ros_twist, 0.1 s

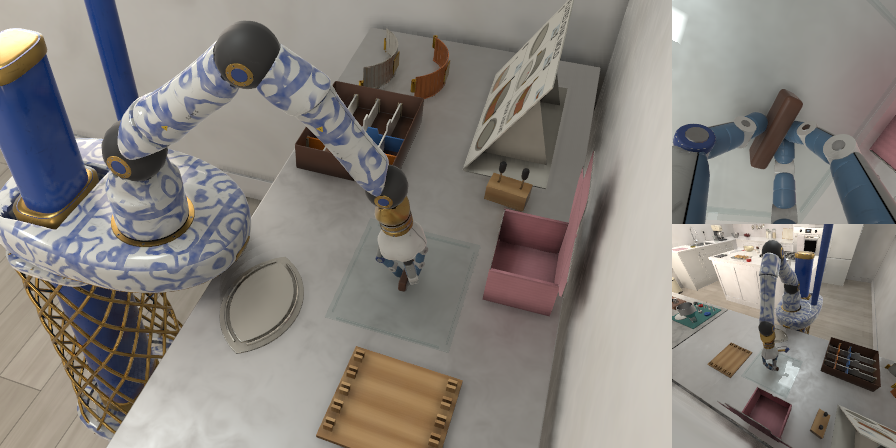R 555 106 33, 20 15 -97, 98 -3 20, 11, tips 0 -25 147, 6 5 148, -7 5 148. Base. Camera 730 -776 1064, -25 66 -71, 94 35 -1

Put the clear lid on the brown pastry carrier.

twist: {linear: {x: 0.000, y: 0.000, z: 0.000}, angular: {x: 0.00, y: 0.00, z: 0.00}}
gripper: {position: 0.018}
thumb: {thumb_x: 0.000, thumb_y: 0.103, thumb_z: -0.081}
index: {index_x: -0.113, index_y: -0.064, index_z: -0.152}
middle: {middle_x: 0.115, middle_y: -0.064, middle_z: -0.153}
cmd_vel: {linear: {x: 0.000, y: 0.000}, angular: {z: 0.00}}
